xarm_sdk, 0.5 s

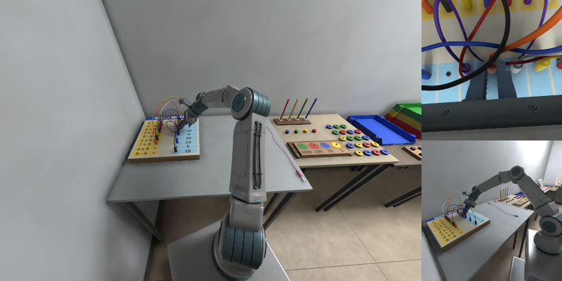R 688 24 74, 22 64 -74, 95 -33 1, 12. Base. Head -23 43. Camera -2 117 587, 67 -29 -68, -39 -92 0
arm.set_servo_cartesian([688.1, 23.5, 74.1, 179.6, -42.4, 71.2])
arm.set_gripper_position(94)
base.move(0.0, 0.0, 0.0)
head.move(-23.2, 42.9)

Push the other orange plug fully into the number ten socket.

arm.set_servo_cartesian([688.0, 23.5, 65.8, 179.7, -41.9, 71.2])
arm.set_gripper_position(3)
